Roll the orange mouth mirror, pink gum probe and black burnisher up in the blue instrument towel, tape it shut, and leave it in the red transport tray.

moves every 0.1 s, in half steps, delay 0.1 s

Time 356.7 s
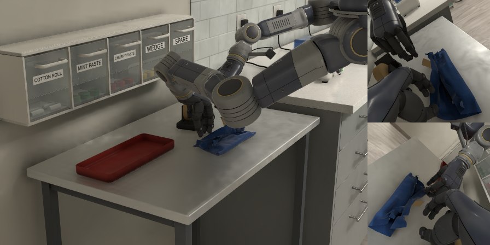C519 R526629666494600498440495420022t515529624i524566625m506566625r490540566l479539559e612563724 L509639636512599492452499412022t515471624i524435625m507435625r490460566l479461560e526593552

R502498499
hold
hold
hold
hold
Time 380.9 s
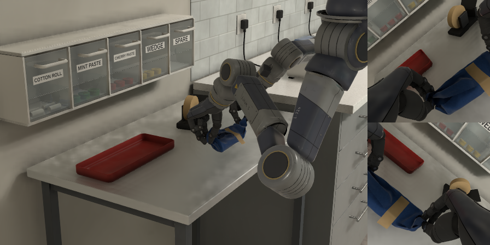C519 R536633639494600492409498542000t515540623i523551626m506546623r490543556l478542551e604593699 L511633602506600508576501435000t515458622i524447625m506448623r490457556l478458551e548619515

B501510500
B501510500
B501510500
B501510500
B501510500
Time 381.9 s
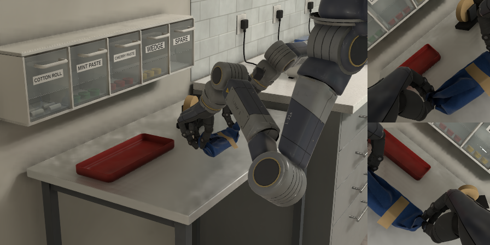C519 R530633630494600492409498542000t515540623i523551626m506546623r490543556l478542551e598593691 L505633594506600508576501435000t515458622i524447625m506448623r490457556l478458551e542619506

B500505500
B501503500
hold
hold
hold
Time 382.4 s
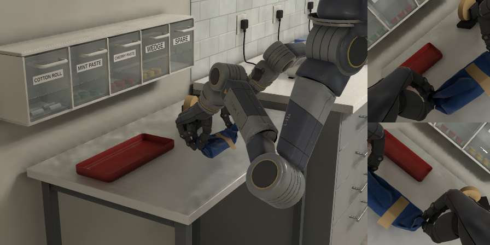C519 R529633629494600492409498542000t515540623i523551626m506546623r490543556l478542551e597593689 L504633592506600508576501435000t515458622i524447625m506448623r490457556l478458551e541619504

hold
hold
hold
hold
hold
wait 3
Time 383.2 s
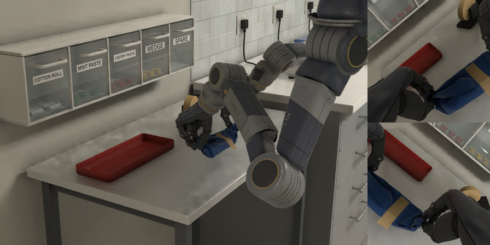C519 R529633629494600492409498542000t515540623i523551626m506546623r490543556l478542551e597593689 L505633592506600508576501435000t515458622i524447625m506448623r490457556l478458551e541619504

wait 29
Lt501489496
hold
hold
hold
hold
hold
hold
hold
hold
hold
hold
hold
hold
hold
hold
hold
hold
hold
hold
hold
hold
hold
hold
hold
hold
hold
hold
hold
hold
R483490499 L483490499
R463480500 L463480500
R449480499 L450480500
R439484499 L439484499
R428488501e455482483 L426486500
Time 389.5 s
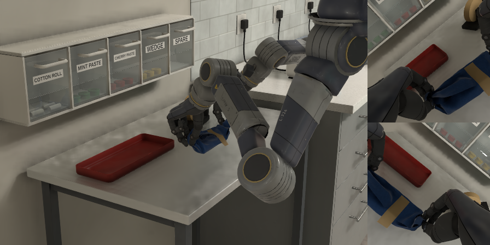C519 R522630629495600492409498542000t515540623i523551626m506546623r490543556l478542551e592592687 L498630592506600508576501435000t515458622i524447625m506448623r490457556l478458551e536616505

R419490500e450478482 L418490499
R413494500e448478476 L413494500
R413494500 L413496500
R413494500 L413494500
R413494500 L413494500e460464515
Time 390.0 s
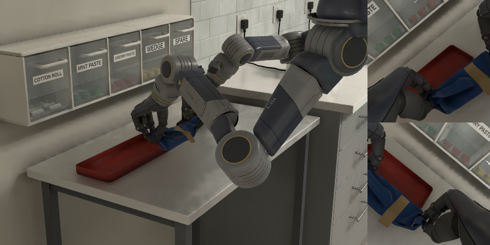C519 R499628629495600492409499542000t515540623i523551626m506546623r490543556l478542551e578586681 L474628592506600508576500435000t515458622i524447625m506448623r490457556l478458551e525608507

R413494503 L413494500e460462518
R415496501 L416496500e463464524
R422504501 L422502501
R433512502 L432510500
R450524503 L452522502
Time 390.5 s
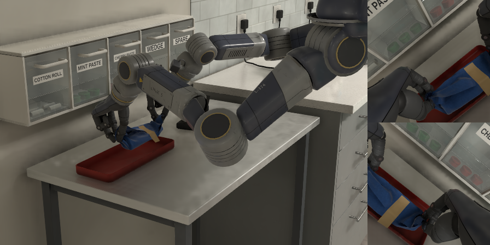C519 R475628629495600492409499542000t515540623i523551626m506546623r490543556l478542551e566582670 L450628592506600508576500435000t515458622i524447625m506448623r490457556l478458551e514598513

R470532502e484502475 L470532502
R486534502 L487534500
R497530503 L497528500
R503528500 L503526500
R503526500 L503524500
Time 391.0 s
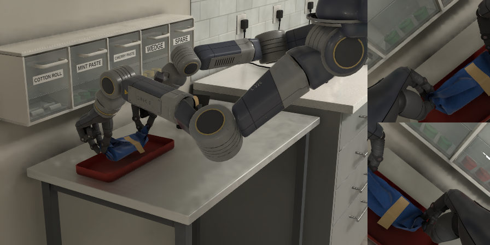C519 R467636629495600492409499542000t515540623i523551626m506546623r490543556l478542551e562583664 L442636592506600508576501435000t515458622i524447625m506448623r490457556l478458551e513599517

R503514500 L503516500
R504504502
hold
hold
hold
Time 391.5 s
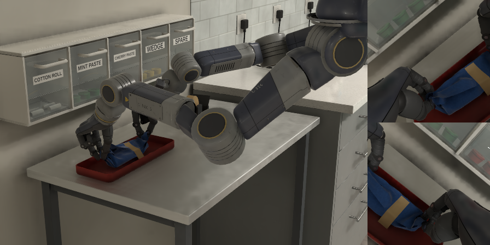C519 R467640629494600492409498542000t515540623i523551626m506546623r490543556l478542551e562585663 L442640592506600508576501435000t515458622i524447625m506448623r490457556l478458551e514600517

hold
L504496502
R504496502
L504496502
hold
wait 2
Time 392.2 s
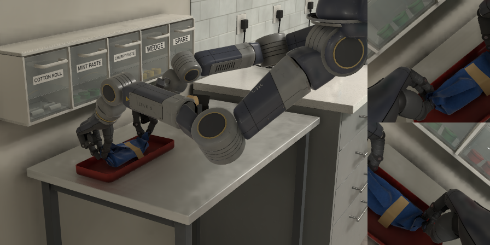C519 R467639629494600492409498542000t515540623i523551626m506546623r490543556l478542551e562585663 L442639593506600508576501435000t515458622i524447625m506448623r490457556l478458551e514600517

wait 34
R507502499 L506500498
R512506495 L512504495
R515508493 L515508493
R515510493 L516510491
R515510493 L515510493
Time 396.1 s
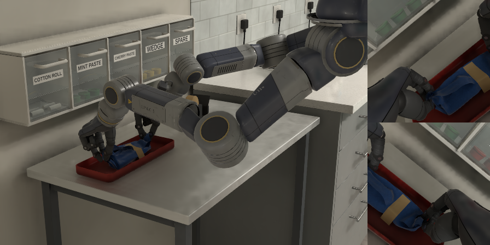C519 R469641628494600492409498542000t515540623i523551626m506546623r490543556l478542551e563586664 L444641591506600508576501435000t515458622i524447625m506448623r490457556l478458551e516602516

R515512493 L513512494
R513512494 L513512494
R510510497 L512510495
R509506498 L509506498
R506504498 L504504499
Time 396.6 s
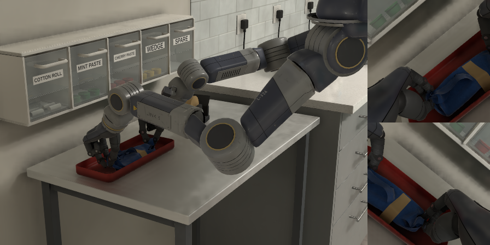C519 R471644626494600492409498542000t515540623i523551626m506546623r490543556l478542551e564588664 L447644590505600508576501435000t515458622i524447625m506448623r490457556l478458551e518605514

hold
hold
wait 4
R504492499 L507492499
R507486499 L509486498e496492493
R509482498 L510482497
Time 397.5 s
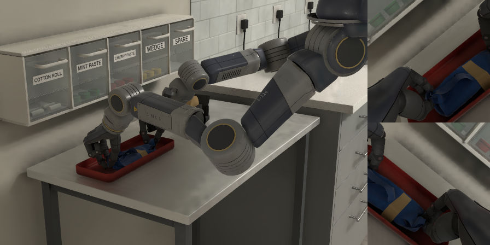C519 R472645626494600492409498542000t515540623i523551626m506546623r490543556l478542551e565589664 L447644589506600508576501435000t515458622i524447625m506448623r490457556l478458551e519605514

R510482497e500488506 L510482497
R512484495 L512484495
R512486495 L513486494
R513492494 L513492494
R513494494 L513496494
